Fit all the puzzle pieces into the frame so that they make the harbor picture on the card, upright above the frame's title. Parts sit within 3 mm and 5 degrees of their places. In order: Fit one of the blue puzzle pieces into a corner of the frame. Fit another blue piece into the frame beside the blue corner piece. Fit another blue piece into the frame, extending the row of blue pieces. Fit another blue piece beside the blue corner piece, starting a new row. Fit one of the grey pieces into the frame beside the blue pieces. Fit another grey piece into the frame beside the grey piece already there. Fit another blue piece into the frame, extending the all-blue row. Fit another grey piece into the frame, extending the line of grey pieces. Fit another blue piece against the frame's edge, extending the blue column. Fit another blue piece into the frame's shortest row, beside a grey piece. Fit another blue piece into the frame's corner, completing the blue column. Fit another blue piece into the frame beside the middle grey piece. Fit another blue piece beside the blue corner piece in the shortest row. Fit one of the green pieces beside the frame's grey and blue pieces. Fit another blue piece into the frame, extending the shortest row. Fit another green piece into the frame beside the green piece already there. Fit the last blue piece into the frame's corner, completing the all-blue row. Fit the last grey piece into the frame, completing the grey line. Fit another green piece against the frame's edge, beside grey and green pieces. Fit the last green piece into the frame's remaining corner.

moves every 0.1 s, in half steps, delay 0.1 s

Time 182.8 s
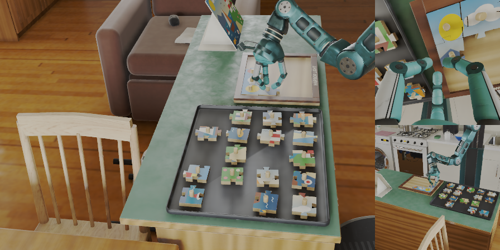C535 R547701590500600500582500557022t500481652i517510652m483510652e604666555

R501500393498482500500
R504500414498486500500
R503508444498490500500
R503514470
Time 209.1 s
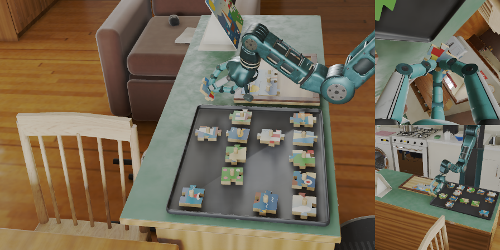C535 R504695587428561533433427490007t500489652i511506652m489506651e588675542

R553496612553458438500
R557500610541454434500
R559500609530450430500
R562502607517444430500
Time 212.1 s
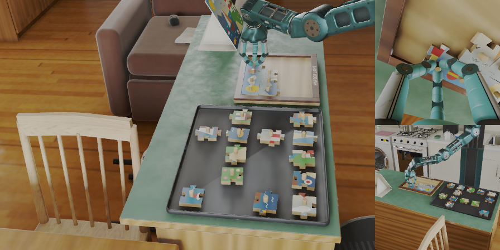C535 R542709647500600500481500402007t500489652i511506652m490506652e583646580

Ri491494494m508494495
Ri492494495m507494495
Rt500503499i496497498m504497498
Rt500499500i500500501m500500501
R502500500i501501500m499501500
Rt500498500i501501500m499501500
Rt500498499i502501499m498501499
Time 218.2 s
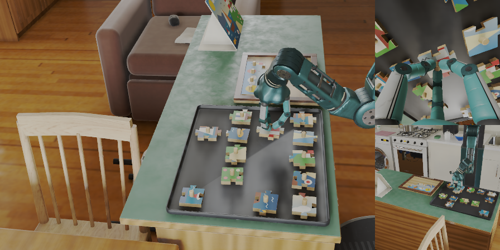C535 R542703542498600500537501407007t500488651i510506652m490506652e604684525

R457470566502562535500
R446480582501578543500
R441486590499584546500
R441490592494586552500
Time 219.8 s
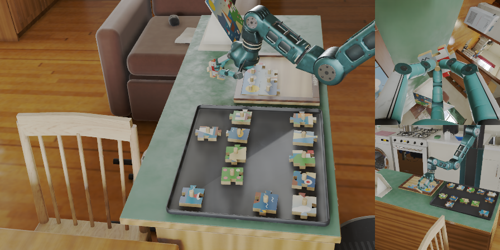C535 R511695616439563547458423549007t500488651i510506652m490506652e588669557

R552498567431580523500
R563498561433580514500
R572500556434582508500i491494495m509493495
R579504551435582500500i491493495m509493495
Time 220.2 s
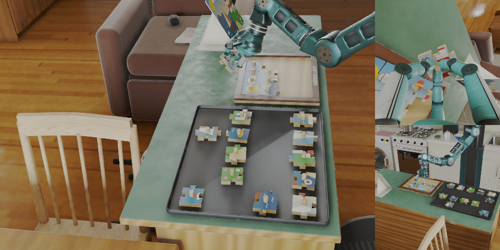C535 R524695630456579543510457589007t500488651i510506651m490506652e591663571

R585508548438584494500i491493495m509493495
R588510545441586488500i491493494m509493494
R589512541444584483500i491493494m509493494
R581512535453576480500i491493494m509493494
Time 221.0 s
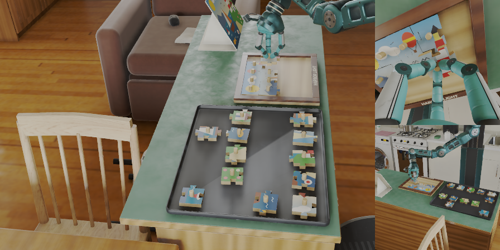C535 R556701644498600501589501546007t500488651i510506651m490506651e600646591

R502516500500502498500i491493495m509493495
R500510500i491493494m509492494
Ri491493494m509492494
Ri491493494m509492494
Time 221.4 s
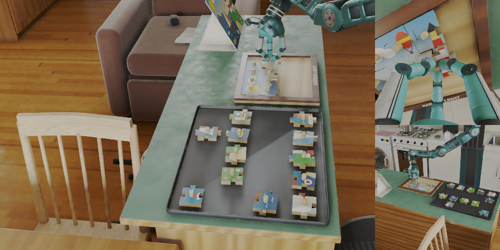C535 R556704644500600500590500544007t500488651i510506652m490506652e600646592

R500500500i491493494m509492494
Ri491493494m509492494
Ri491493494m509492494
R500502500500498498500i491493494m509492494
R502506500i492493495m509492494
R500510500i492493495m509492494
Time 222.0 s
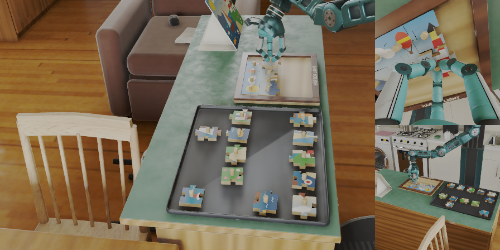C535 R557704644501600500589499545007t500488651i510506651m490506652e600645592

R500512500i492493495m509492494
R500512500i491493494m509492494
R500510500i491493494m509492494
R500510500t500505498i492493495m509492494
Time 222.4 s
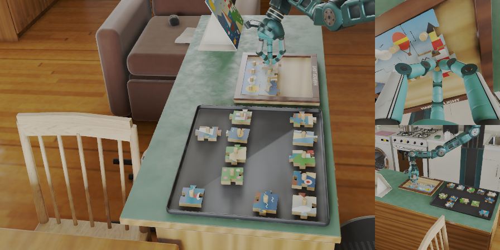C535 R557706644501600500589499545007t500488651i510506651m490506652e600645592

R500510500i492493495m509492494
R500508500i492493495m509492494
Ri492493495m509492494
Rt500505497i492493495m509492494
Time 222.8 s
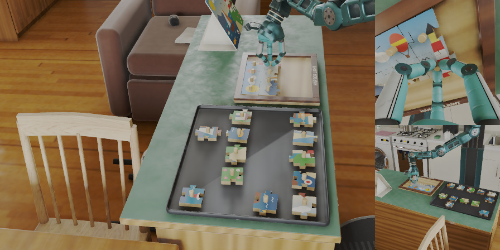C535 R557708644501600500589499545007t500488652i510506651m490506652e600644592

Ri492492495m509492494
Ri492492495m509492494
Ri492492495m508492495
R500500500t500503499i495496497m505495497
Rt500501500i499500500m501500500
Rt500499500i501500500m499500500
Rt500498500i501501500m499501500
Rt500498500i502501500m498501500
Rt500497500i502501500
Rt500497500i503502500m497502500
Rt500497500i504502500m496502500
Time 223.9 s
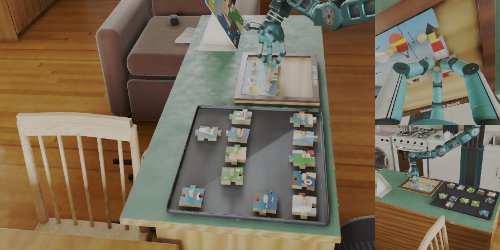C535 R557709644501600500589499545013t500484652i512507652m487507652e600644592

hold
Rt500498500i503502500
Rt500499501
R500498500t500499501
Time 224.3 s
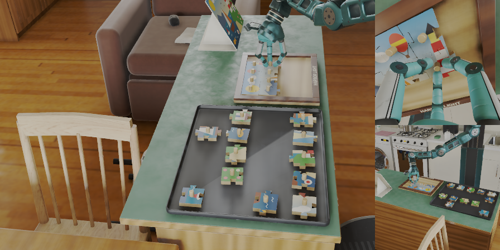C535 R557709644501600500589499545021t500481652i516509652m484509652e600644592

R500496500i500500501
R500496500m499500500
R500492500
R500484500
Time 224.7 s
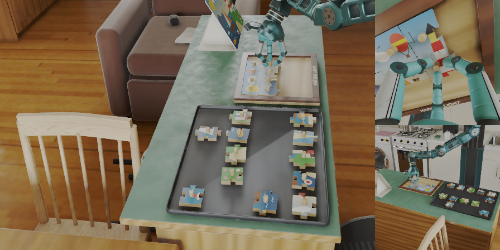C535 R557708644501600500589499545022t500480653i517510653m483510652e600644592

R496476497
R489470492500500498500
R465472478
R428482456503500494500
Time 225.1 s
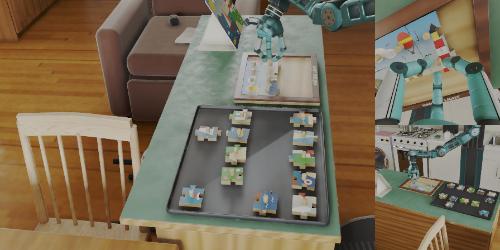C535 R555702643502600501589498545022t500480653i517510653m483510652e599645592

R397492433505500493500
R384498414507500493500
R384500404507502495500
R389500397505502497500
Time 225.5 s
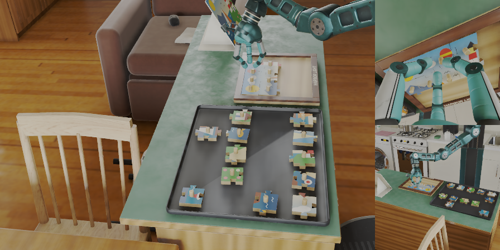C535 R534701628506600504589492545022t500480653i517510653m483510652e588647584

R396498392504502499500
R403498387
R410500382502500500500
R415498377502500500500
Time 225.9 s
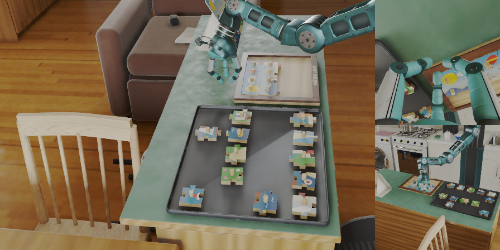C535 R512701605508599507590490543022t500480653i517510653m483510652e576649570

R421498372502502500500
R428498369502502502500
R436500366
R443500363499500504500
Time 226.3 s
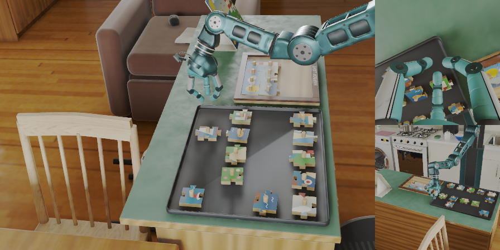C535 R495701578508599508590490542022t500480653i517510653m483510652e567650555

R450500360
R456500359497498504500
R464498357497498504500
R471498354497498506500
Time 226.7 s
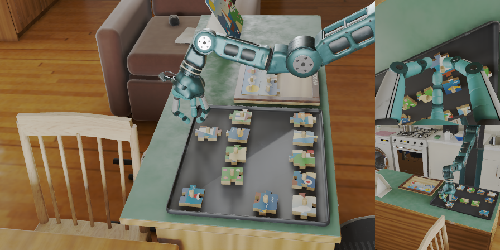C535 R485701548506600507590492543022t500480653i517510653m483510652e562651540

R479500353495498505500
R485502352495498503500
R493500353495498503500
R500500352495498503500
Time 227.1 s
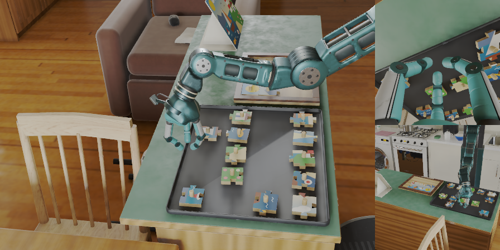C535 R481701516503600505590495544022t500480653i517510653m483510652e560651524

R506500359493496503500
R510500374493496503500
R512504403495498503500
R510510439
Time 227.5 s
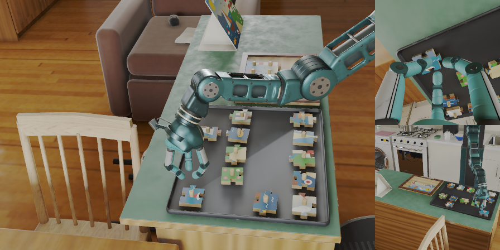C535 R482701487501600501589499546022t500480653i517510653m483510652e561650510

R504516472498498502500
R501516492
R500512500498500500500
hold
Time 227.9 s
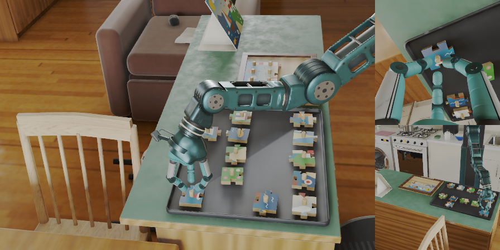C535 R483704481500600500588500547022t500480653i517510653m483510652e563650506

hold
R500500500
hold
R500506500
R500518502
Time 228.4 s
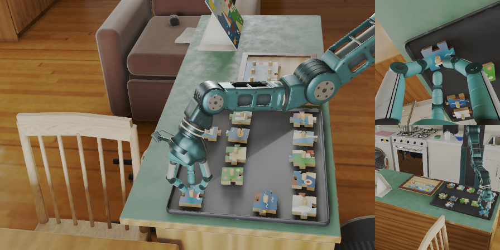C535 R483704481500600500588500547022t500480653i517510653m483510652e563650506

R500528502t500501499i498499499
R500528502t500504498i494497497m504497498
R500520500t500502500i498499500m501500500
Ri499499500m501499500
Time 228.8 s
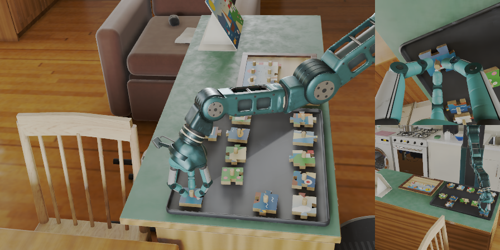C535 R483710482500600500588500547017t500483651i514508651m485509651e563650506

Rt500503499i496498498m504498498
Rt500502501i499499501m502499501
Rt500504500i498499501m502499501
Rt500503501i498499502m501499502
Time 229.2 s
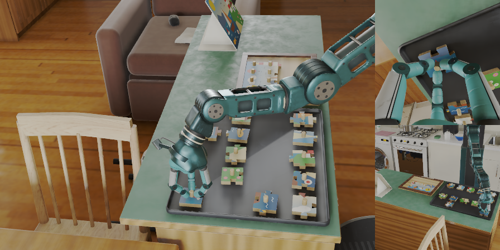C535 R483710481500600500588500547013t500485652i512507652m487508651e563650506

Rt500503500m503498500
Rt500502499i496498498m503498498
Rt500505497i493496495m507496496
Rt500506497i492496495
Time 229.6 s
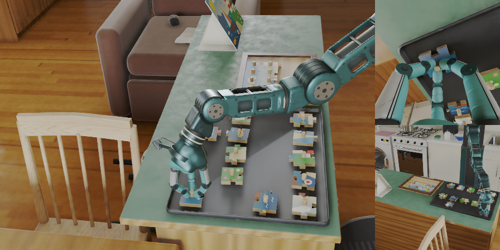C535 R483710481500600500588500547009t500487652i511506653m488507652e563651506

hold
hold
R500498500
R500488500m507496496e500490500
R500474500e500474500
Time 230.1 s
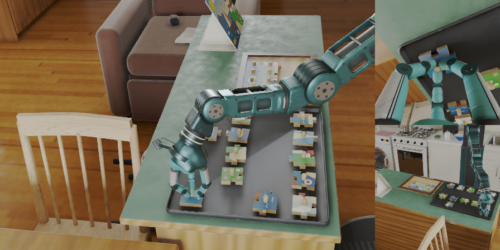C535 R483710481500600500588500547008t500488652i510506652m489507652e563651506

R500460500t500506497e500462500
R502448500e500458500
R502446500e500456500
R500450500e500454500
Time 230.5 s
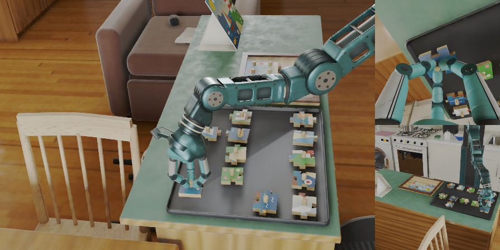C535 R483700481500600500588500547007t500488652i510506652m489506651e563644506

R500456500e500456500
R500460500e500458500
R500458500e500458500
R500458500e500458500
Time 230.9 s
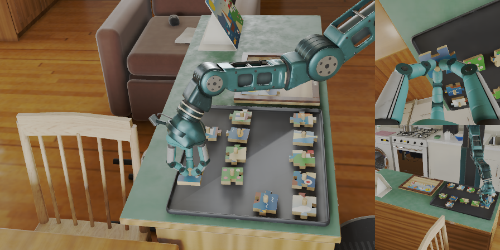C535 R483691481500600500588500547007t500488652i510506652m489506651e563634506

R500458500e500458500
R500460500e500458500
R500462500e500458500
R500470502e500458500
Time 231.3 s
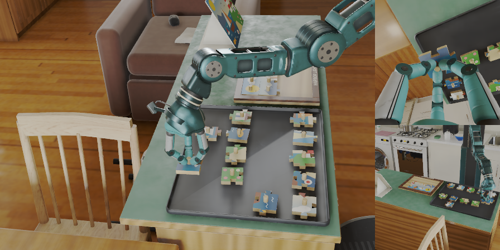C535 R483682481500600500588500547007t500488652i510506652m489506651e563625506

R500484502e500472500
R500496500
hold
hold
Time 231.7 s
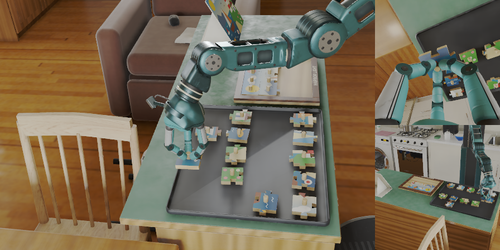C535 R483679482500600500588500547007t500488652i510506652m489506651e563619506

R500498500
hold
R502500514
R501504535502502500500
R504514574502504498500
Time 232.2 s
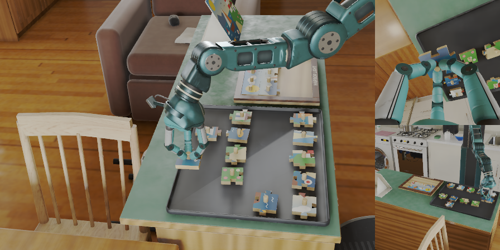C535 R483679482500600500588500547007t500488652i510506652m489506651e563620507

R508520615503504496500
R517526645503504494500
R526526652503504494500
R539526650503504494500
